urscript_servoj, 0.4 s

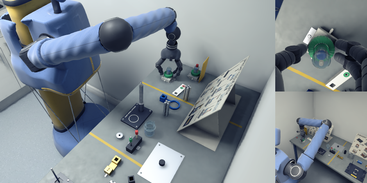R joints 118 6 -105 102 -72 25 165, 658 160 49, -1 0 -100, 93 36 -1, 56, tips 0 -40 176, 15 37 178, -15 39 178. Torso joints 458. Base. Camera 956 -851 899, -32 64 -70, 90 44 -1
servoj([2.0659, 0.1027, -1.8340, 1.7768, -1.2601, 0.4445, 2.8829])
rq_move(162)
set_thumb([0.000, -0.040, 0.176])
set_index([0.015, 0.037, 0.178])
set_middle([-0.015, 0.039, 0.178])
set_torso([0.458])
set_base([0.000, 0.000, 0.0000])

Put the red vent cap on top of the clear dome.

servoj([2.0783, 0.1046, -1.8252, 1.7726, -1.2702, 0.4595, 2.8774])
rq_move(159)
set_thumb([0.000, -0.041, 0.176])
set_index([0.015, 0.040, 0.178])
set_middle([-0.015, 0.040, 0.178])
set_base([0.000, 0.000, -0.0001])
